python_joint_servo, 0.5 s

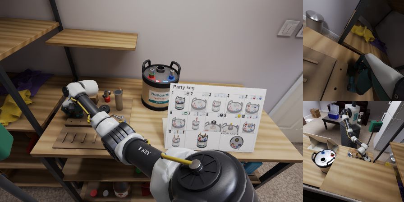R joints 53 14 53 30 -68 -33, 684 -316 12, 3 1 -100, 92 38 3, 17, tips 17 25 106, 17 70 108, 6 44 75, -10 40 66, -21 39 60. Torso joints 282. Base. Head -56 38. Camera 84 -75 609, 38 -65 -65, -83 -56 7
arm.servo_j([0.922, 0.245, 0.923, 0.520, -1.188, -0.574])
arm.gripper.move(0.017)
arm.move_thumb(0.017, 0.025, 0.106)
arm.move_index(0.017, 0.070, 0.108)
arm.move_middle(0.006, 0.044, 0.075)
arm.move_ring(-0.010, 0.040, 0.066)
arm.move_little(-0.021, 0.039, 0.060)
torso.move(0.282)
base.move(0.000, 0.000, 0.000)
head.move(-0.979, 0.663)

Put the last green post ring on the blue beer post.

arm.servo_j([0.925, 0.238, 0.896, 0.518, -1.165, -0.584])
arm.move_middle(0.006, 0.043, 0.074)
arm.move_little(-0.021, 0.040, 0.060)
